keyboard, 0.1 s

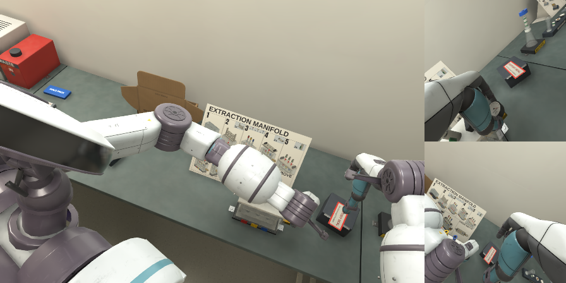R 439 646 414, 0 100 0, 34 0 94, 59, tips 22 3 153, 21 113 155, 9 54 93. L 415 949 483, 1 100 3, -63 3 -78, 21, tips 21 -29 153, 22 -85 154, 9 -56 79. Camera 1063, 8 76 65, 99 -11 0

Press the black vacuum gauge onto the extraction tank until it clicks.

R> x1 L> d1 f2 s1 x15
